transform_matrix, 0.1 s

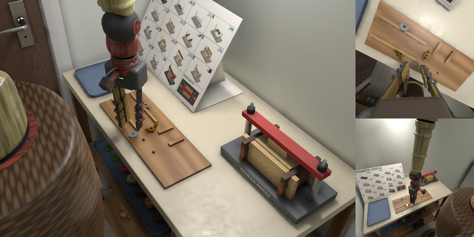R 349 237 62, 0 -1 -100, 65 -76 1, 33. Camera 140 -510 732, 32 69 -66, 91 -42 0
matrix: 0.760 0.650 0.001 0.349 0.650 -0.760 -0.009 0.237 -0.005 0.008 -1.000 0.062; gripper: 0.033

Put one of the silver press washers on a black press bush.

matrix: 0.760 0.650 0.004 0.348 0.650 -0.760 -0.002 0.237 0.002 0.004 -1.000 0.053
